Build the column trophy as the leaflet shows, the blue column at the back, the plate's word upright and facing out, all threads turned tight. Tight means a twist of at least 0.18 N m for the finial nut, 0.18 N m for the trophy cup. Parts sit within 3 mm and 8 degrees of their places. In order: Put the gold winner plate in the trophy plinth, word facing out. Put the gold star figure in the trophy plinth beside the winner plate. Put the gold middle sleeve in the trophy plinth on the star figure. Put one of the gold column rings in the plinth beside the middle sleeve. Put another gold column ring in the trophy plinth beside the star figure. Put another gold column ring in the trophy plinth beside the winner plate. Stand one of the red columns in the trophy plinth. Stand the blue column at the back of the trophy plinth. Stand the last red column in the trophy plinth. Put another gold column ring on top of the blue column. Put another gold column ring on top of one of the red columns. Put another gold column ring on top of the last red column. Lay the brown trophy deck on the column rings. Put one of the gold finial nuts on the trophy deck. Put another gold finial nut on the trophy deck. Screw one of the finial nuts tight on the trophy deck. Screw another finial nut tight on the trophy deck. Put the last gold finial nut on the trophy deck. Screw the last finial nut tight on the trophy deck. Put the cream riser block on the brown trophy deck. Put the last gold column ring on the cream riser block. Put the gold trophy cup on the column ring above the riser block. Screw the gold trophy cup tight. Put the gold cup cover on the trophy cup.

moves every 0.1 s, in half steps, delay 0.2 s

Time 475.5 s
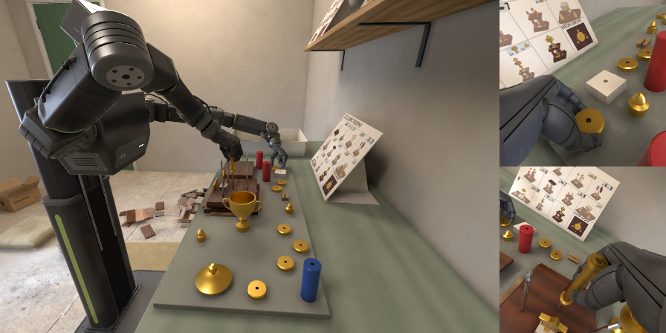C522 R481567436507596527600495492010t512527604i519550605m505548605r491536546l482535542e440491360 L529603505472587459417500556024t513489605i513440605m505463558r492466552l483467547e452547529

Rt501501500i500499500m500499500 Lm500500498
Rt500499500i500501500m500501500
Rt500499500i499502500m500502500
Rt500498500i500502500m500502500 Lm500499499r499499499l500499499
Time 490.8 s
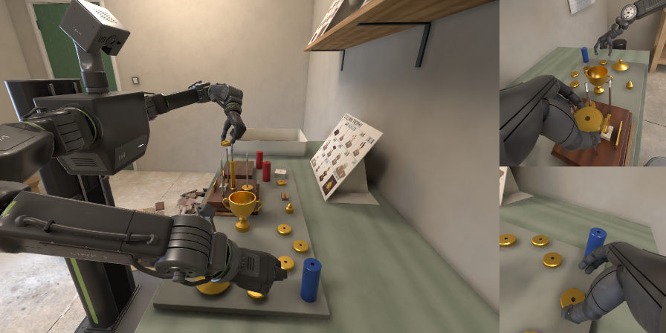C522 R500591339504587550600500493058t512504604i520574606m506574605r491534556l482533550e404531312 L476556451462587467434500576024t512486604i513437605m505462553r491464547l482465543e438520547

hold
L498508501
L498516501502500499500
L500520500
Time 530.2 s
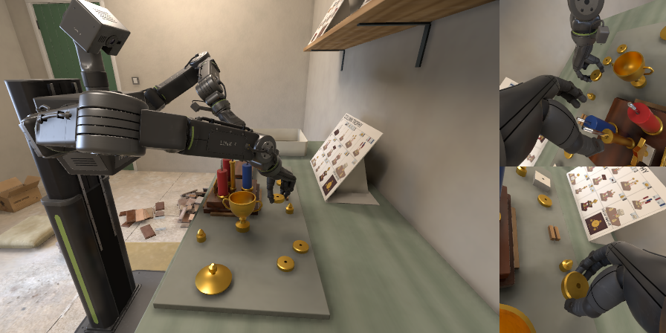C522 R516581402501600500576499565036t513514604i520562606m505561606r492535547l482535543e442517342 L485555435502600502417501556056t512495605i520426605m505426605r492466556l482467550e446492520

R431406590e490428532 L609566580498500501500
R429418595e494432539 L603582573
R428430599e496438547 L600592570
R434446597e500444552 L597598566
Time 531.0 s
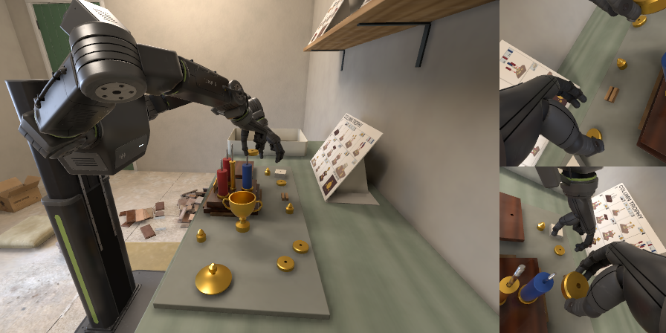C522 R498556430501600500576499565036t513514604i520562606m505561606r492535547l482535543e440496353 L517576459500600500417500556057t512495605i520426605m505426605r492466556l482467550e451512528

R490502509 L543556528e516540483
L525532514
R496498499500498500500
hold
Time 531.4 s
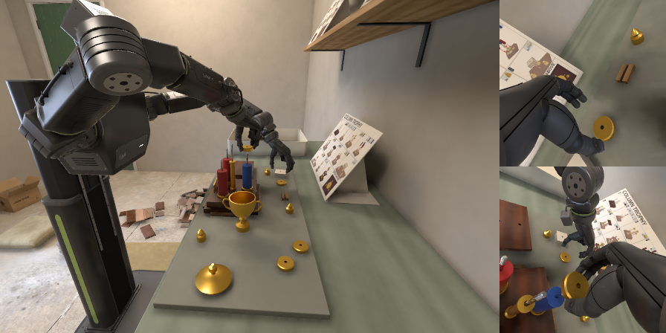C522 R494556436501600500576500565036t513514604i520562606m505561606r492535547l482535543e440493357 L528589467500600500417500556057t512495605i520426605m505426605r492466556l482467550e455522526

hold
hold
hold
hold
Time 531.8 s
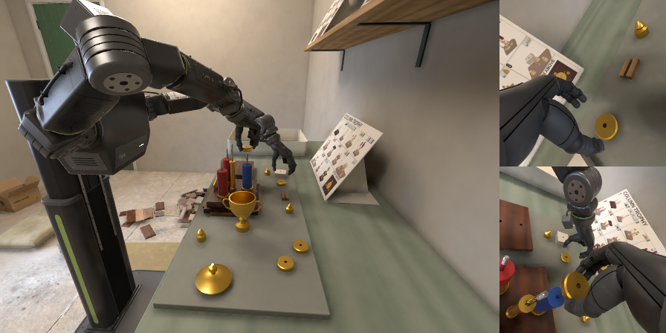C522 R494556436501600500575500566036t513514604i520562606m505561606r492535547l482535543e440493357 L529591468501600500417500556057t512495605i520426605m505426605r492466556l482467550e455522526

hold
R498500499 L495498497
hold
L497498497
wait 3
R497508497501502502500
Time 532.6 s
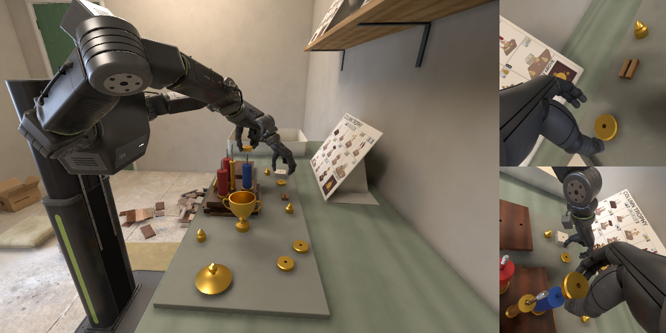C522 R494556436500600500575500566036t513514604i520562606m505561606r492535547l482535543e440494356 L529591467501600500417500556057t512495605i520426605m505426605r492466556l482467550e455522525

R499516496503502503500
R499518496
R499516496
R499512498
R498512499
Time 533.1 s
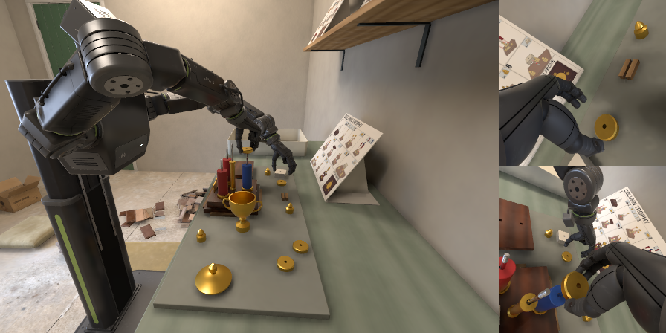C522 R494558436499600501576500565036t513514604i520562606m505561606r492535547l482535543e441495356 L529591467501600500417501556057t512495605i520426605m505426605r492466556l482467550e455522525

R498512499
R498512499
hold
hold
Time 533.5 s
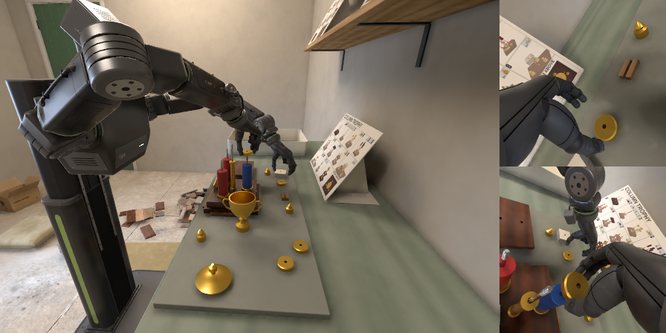C522 R494560435499600501576500565036t513514604i520562606m505561606r492535547l482535543e441496356 L529591467501600500417500556057t512495605i520426605m505426605r492466556l482467550e455522525

hold
hold
R496504501 L496510499
R496510501 L495522497501500502500
R498514501 L495540497
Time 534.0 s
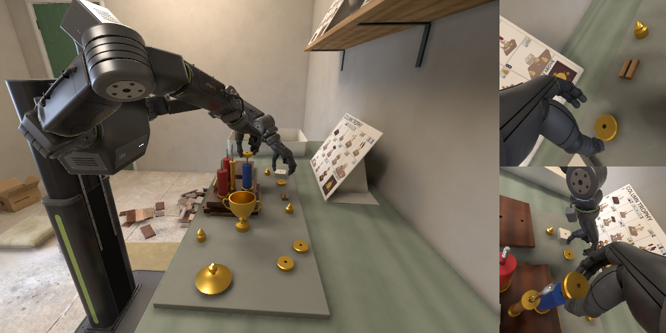C522 R494561435499600501576500565036t513514604i520562606m505561606r492535547l482535543e442496356 L529591467501600500417500556057t512495605i520426605m505426605r492466556l482467550e455522525

R498516501 L498552499
R498514499 L498552499
R498516499 L496548499t500497500i500504500m500503500
R498522499 L496534499t500495500i500507500m500505500
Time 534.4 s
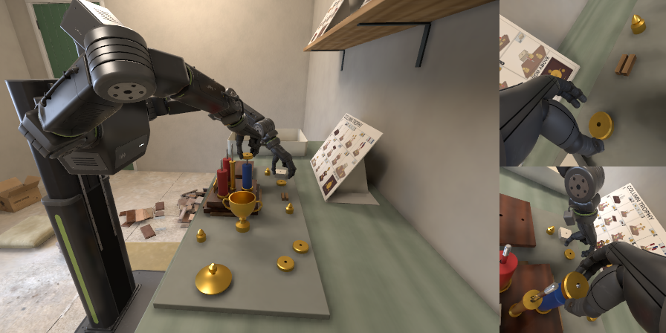C522 R494563436499600501576500565036t513514604i520562606m505561606r492535547l482535543e442497356 L529596467500600500417500556057t512495605i520426605m505426605r492466556l482467550e456525525

R496530499e508510508 L496524499t500495500
R496530499e507508509 Lt500495500i500506500m500505500
R496522499t501510499i499495499m500495498r500501500 Lt500496500i500505500m500505500
R498512499t500503500i500498500m500498500r500501500 Lt500496500i500504500m500505500
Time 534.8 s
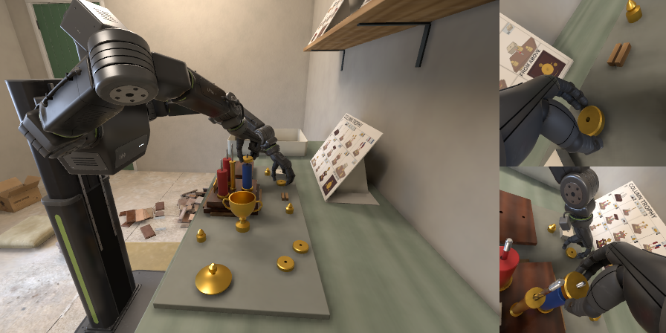C522 R494566435499600501576500565036t513514604i520562606m505561606r492535547l482535543e443498357 L529602467500600500417500556048t513491605i520432605m505430605r492466556l482467550e456529524

Rt500499500i500501500m500501500r500499500 Lt500496500i500504500m500505500
Rt500499500i500501500m500501500r500499500 Lt500496500i500504500m501504500
Rt500499500i500502500m500502500 L498498499t500501500i500499500m501504500
Rt500498500i500502500m500503500 Lm500502500
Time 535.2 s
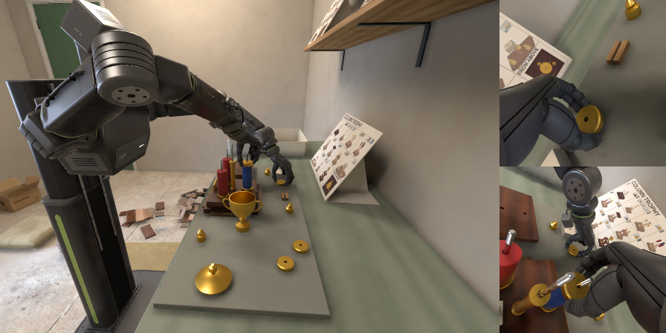C522 R494569435499600501576500565038t513512605i520563606m505562606r492536547l482535543e443498357 L529603467500600500417500556038t512487605i520436605m505436605r492466556l482467550e456529524

Rt500495500i500507500m500507500r500500501l500499501 Lt501495499i500502500m500501500r500500499
Rt500494500i500508500m500509500r500498502l500500502 Lt501488498i500505499m500502499r500500498l500500498
Rt500496500m500506500r500499505l500499503 Lt500491499i500503500r500500497
Li499504500m500503499l501500498
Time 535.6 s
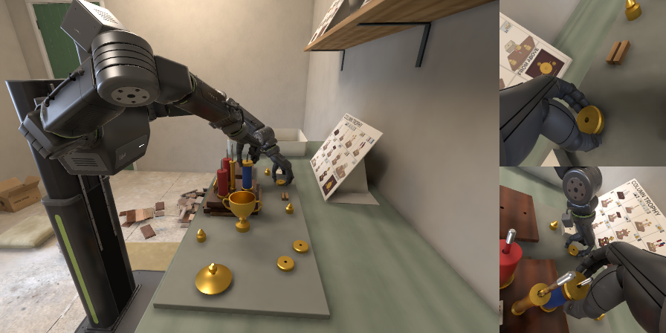C522 R494569435499600501576500565044t513510605i520567606m505566606r492535548l482535543e443498357 L529603467500600500417500556038t513488605i520436605m505438605r492466556l482467550e457529524

Rr500500503l501498504 Lt500492499m500504499r500500498l501500498
R498496501r500500502 L498496499t501491499i499506499m499505499r500500498
R498486501r500500502 L496486499r500500498l500500498e503490495
R498476499500502500500t500499500i500502500m500502500r500500502l500500502 L492470500r500500498l500500498
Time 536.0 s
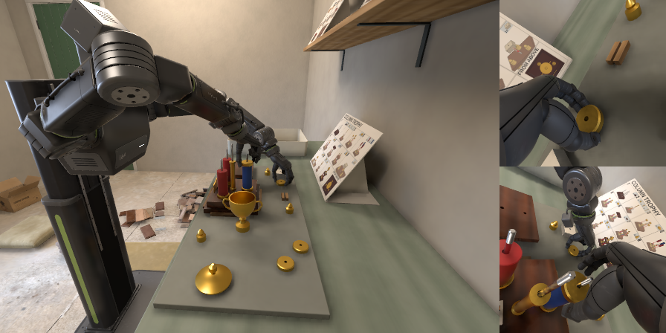C522 R494569435499600501576500565054t513506605i520572606m505572606r492534552l482534547e443498357 L529603467500600500417500556036t512486604i520437605m506437605r492466553l483467548e457529524

R501470487 L477444498t501490499r500500498
R507472471500506500500t500499500r500500501 L460420497t501489499r500500498l500500498
R517482441499512498500 L438398494r499499498l500499498
R530496413499518498500 L423386492t501488498i500506499m500505499e462430544
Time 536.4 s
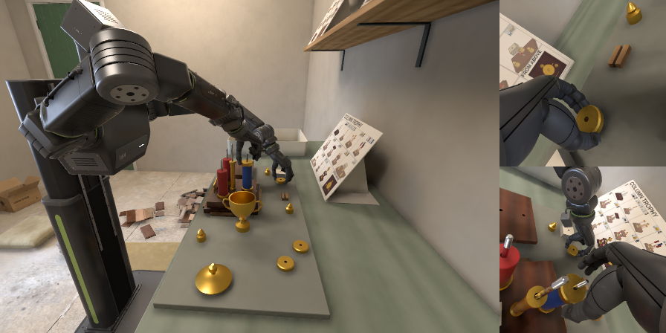C522 R495566435499600501576500565056t513505605i520574606m505573606r492534555l482533550e443497357 L528600467500600500417500556036t512486604i520438605m505438605r492466550l482467545e456526524

R543510386499524498500 L411382487t501487498e455426546
R553518369500530500500 L405382485r500499499l500499499e452428542
R557524362498532501500 L397386481e452438538
R556530358498532501500e479548439 L392392476m500506498r500499499e453440532
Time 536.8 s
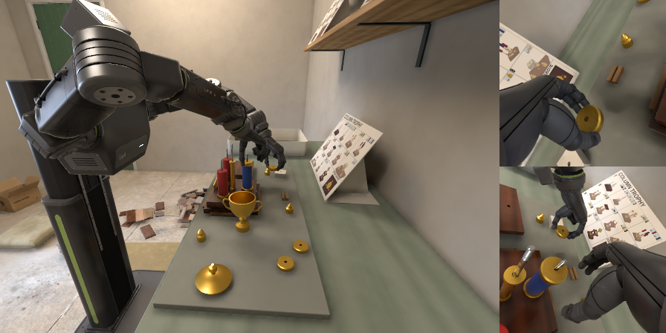C522 R499565424500600501581500559057t513505605i520574606m505574606r492534555l482533550e440498350 L518584466501600500417500556035t513486605i520437605m505438605r491466548l482466544e450516531

R552538357498532499500 L385404468e457446524
R545544357498534499500e480560441 L381414458e463448515
R539552356498534499500e479562446 L376428449e471450502
R533558356498534499500e478558450 L376442443e479452493
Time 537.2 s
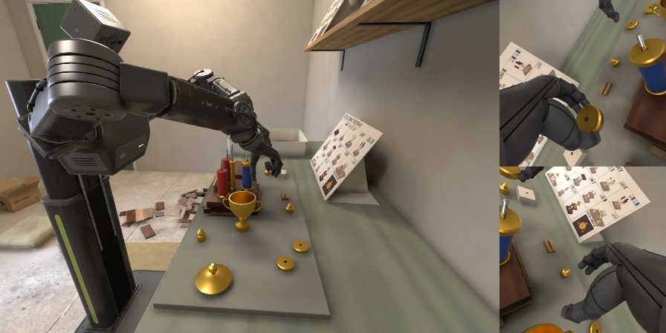C522 R508569403499600501589500545057t513505605i520574606m505574606r492534555l482533550e436504341 L503567463501600500417501556035t513486605i520437605m505438605r492465547l482465543e443506537

R527566358498532499500 L388454448e486458487
R522568361498530499500e476560459 L405466456e491464484
R516570369 L430482472
R511568381500514500500 L454496484
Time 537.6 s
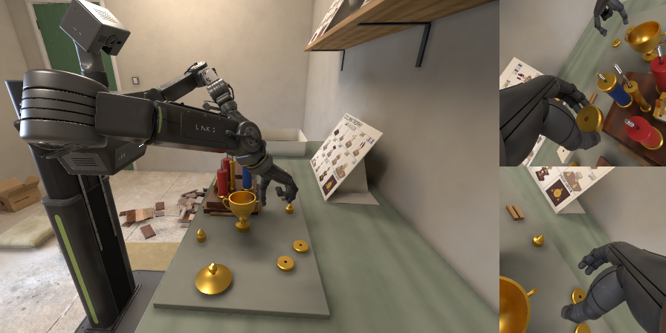C522 R514578381500600501596500528057t513505605i520574606m505574606r492534555l482533550e432513332 L485557454501600500417500556035t513486605i520438605m505438605r492465547l482465543e438499537

R507556405 L475502492
R504540432 L489502497
R499522461
L496500501498500501500
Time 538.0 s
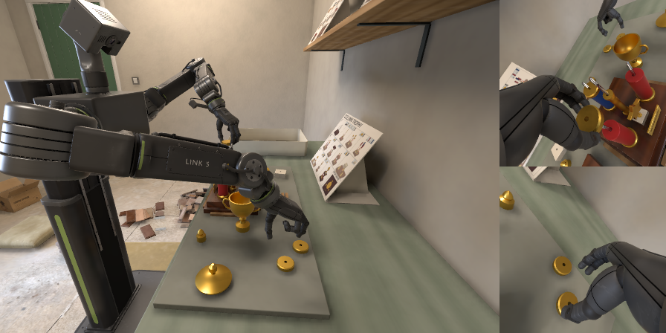C522 R517588362500600501598500519057t513505605i520574606m505574606r492534555l482533550e429521327 L476555451500600501417500556035t513486605i520438605m505438605r492465547l482465543e438496536

R498502494
hold
hold
hold
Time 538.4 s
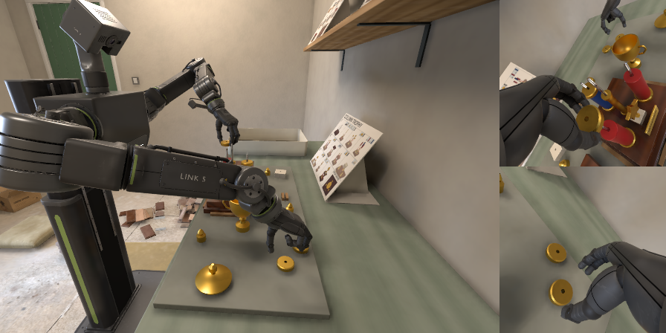C522 R517591357500600501598500518057t513505605i520574606m505574606r492534555l482533550e428524326 L476555450500600500417500556035t513486605i520438605m505438605r492465547l482465543e438496536

hold
hold
hold
R497496503 L499500502
hold
hold
R499498502
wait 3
L499508502499500502500
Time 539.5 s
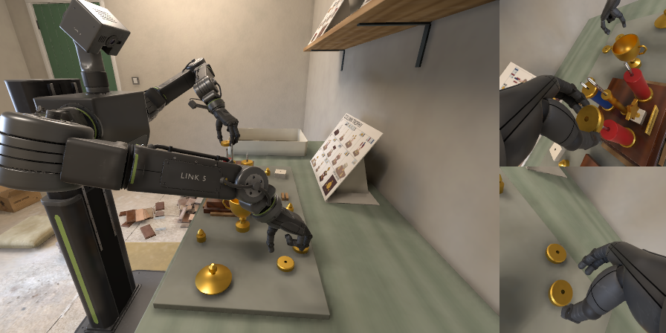C522 R517591357500600501598500518057t513505605i520574606m505574606r492534555l482533550e428523326 L476556451500600500417500556035t513486605i520438605m505438605r492465547l482465543e438496536

L499516504
L499520504
L499516502499500502500
L499514502
L498512501
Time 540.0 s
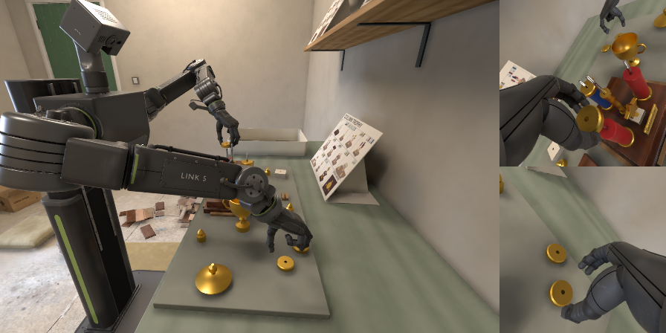C522 R517591357500600501598500518057t513505605i520574606m505574606r492534555l482533550e428523326 L476557451499600499417499556035t513486605i520438605m505438605r492465547l482465543e438497536

L499512502
L498512501
hold
hold
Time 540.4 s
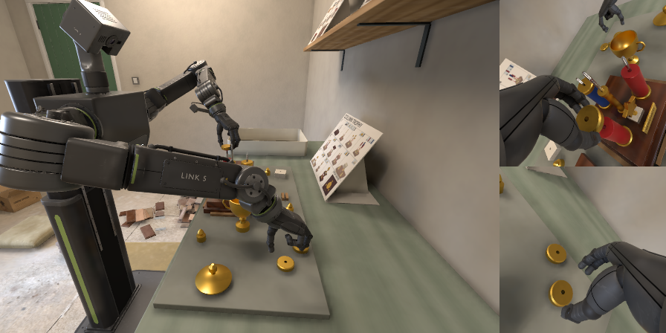C522 R517591357500600501598500518057t513505605i520574606m505574606r492534555l482533550e428523326 L476560451498600499417499556035t513486605i520438605m505438605r492465547l482465543e439498536

hold
hold
R498520501498498499500 L496504501
R501540502 L496510501
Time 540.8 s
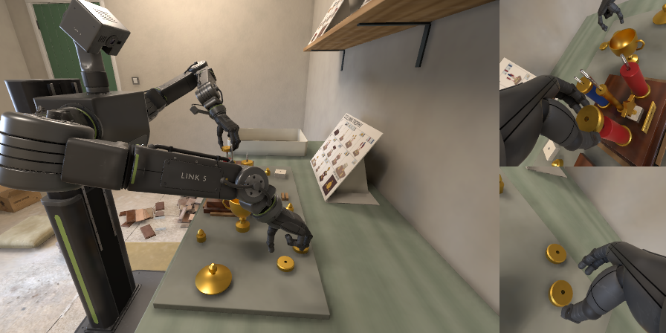C522 R517591357500600501598500518057t513505605i520574606m505574606r492534555l482533550e428523326 L476561451498600499417499556035t513486605i520438605m505438605r492465547l482465543e439499536

R501560502 L498514501t500488498i499507499m501505499r500499500
R501564502t500502500m500497500 L498516501
R498552501t500504500i500498500m500495500 L498514501
R498534501t500504500m500495500 L498516501
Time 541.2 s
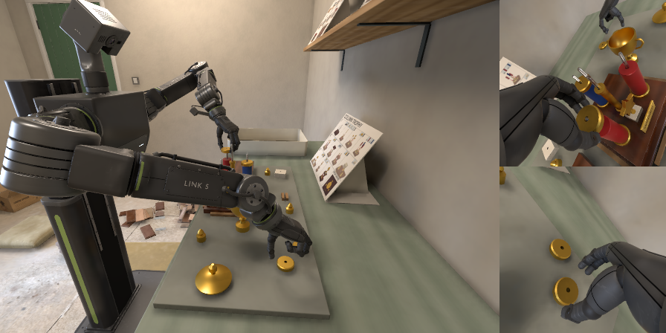C522 R517597357500600500598500519057t513505605i520574606m505574606r492534555l482533550e429526326 L476562451498600499417499556035t512486605i520438605m505438605r492464547l482465543e440499536

Rt500504500i500498500m500495500 L499522502
Rt500504500i500497500m500495500 L499530502e509510495
Rt500504500m500494500e505498505 L497530503
Rt500504500i500497500m500494500 L496522501t501491499i499505499m500504499
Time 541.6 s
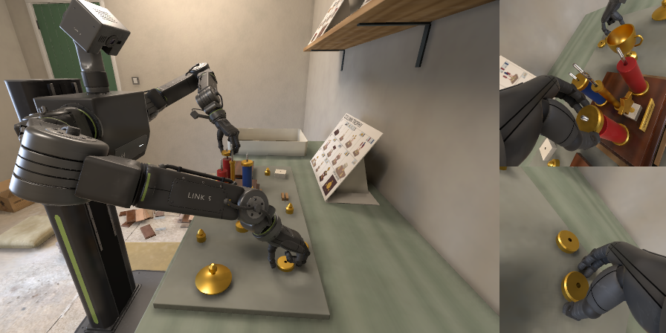C522 R517603357500600500598500519048t513509605i520572606m505567606r492534555l482533550e430529327 L476565451498600499417499556035t512486605i520438605m506438605r492464547l482465543e441501536

Rt500504500i500497500m500494500 L498512501t500497500i500502500m500501500
Rt500504500i500496500m500494500 Lt500501500i500499500m500499500
Rt500499499i500496499m500499499 Lt500501500i500498500m500499500
Rt500499500i500494500 Lt500501500i500498500m500498500
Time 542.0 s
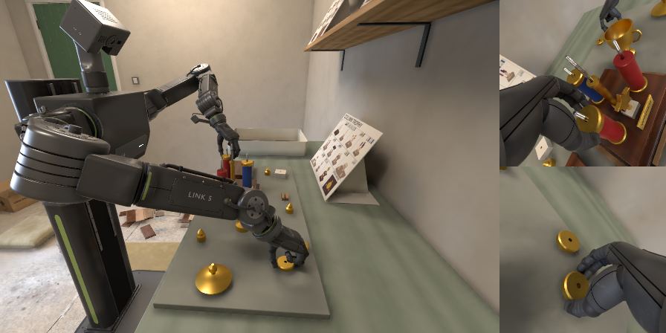C522 R518603357500600500598500519041t513513605i520568606m505563606r492534555l482533550e431528327 L476569451498600499417499556037t512487605i520437605m506437605r492464547l482465543e442502536

Ri500494500 Lt500502500i500497500m500497500
Ri500495500 Lt500505500i500494500m500494500r500501501l500500501
Ri500494500 Lt501506500i500493500m500493500r500500503l501502502
Rt500504500i499497500m500499500 Lr500500504l500501504
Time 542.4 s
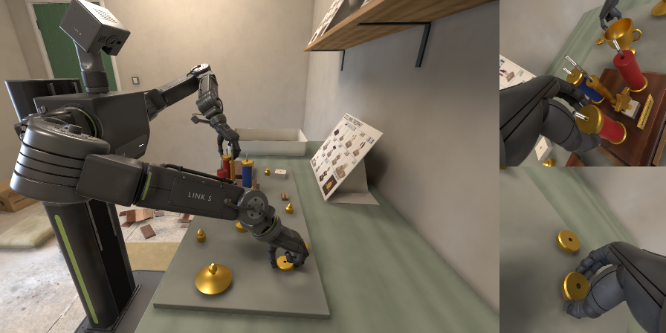C522 R517603357500600500598500519039t513511605i520563606m505563605r492534555l482533550e431528327 L476569451498600499417499556042t512489605i520434605m506434605r492464547l482465543e442502535

Rt500509499i499496499m500497499r500500499l500500499 Lr500503504l500501503
Rt501514498i499494498m500495499r500500497l500500498 L496496501r500502503
R497488503m500495499l501500498 L496486501m499499500r500501503l500500502
R493472506t501513498i499492499m500494499l501500498 L497474505t500498500i500503500m499503500r500500503l501500504
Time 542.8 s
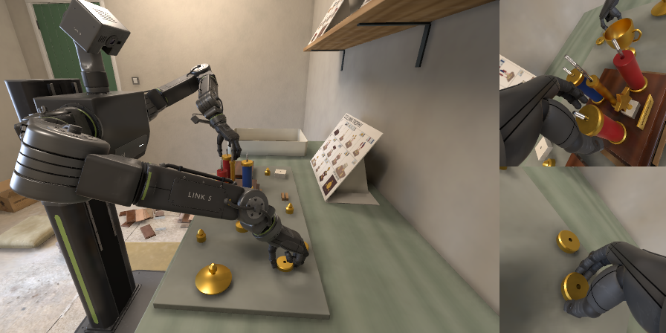C522 R517603357500600500598500519037t512512605i520562606m505562605r492534555l482533550e431528327 L476569451498600499417499556053t512494605i520428605m506429605r492466552l482467546e442502535

R483446521i499492499r500500498l501500498 L502466516499496502500t500496500i500505500m500505500
R471424537r500500498 L507464533498488507500t500496500i500505500m500505500
R454408560r500500498l500500498e476450488 L515472560495478512500t500496500i500505500m500505500
R442398576 L519484584494468516500t500496500i500504500m500504500
